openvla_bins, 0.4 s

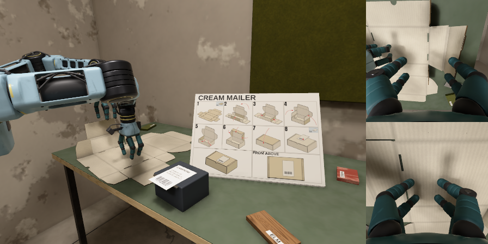R -214 127 884, 3 96 26, -69 -17 70, 43, tips 19 -32 131, 19 27 131, -19 23 129, -19 -25 130. L -353 -27 981, 8 98 20, -69 -9 72, 77, tips 19 48 129, 19 -45 128, -19 -45 128, -19 45 128. Base. Camera 374, -4 -97 -26

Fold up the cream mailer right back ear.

168 118 118 142 125 138 102 128 120 115 128 146 118 128 149 121 128 108 120 155 155 105 134 127 132 205 128 130 128 128 125 129 128 125 129 128 132 129 128 128 128
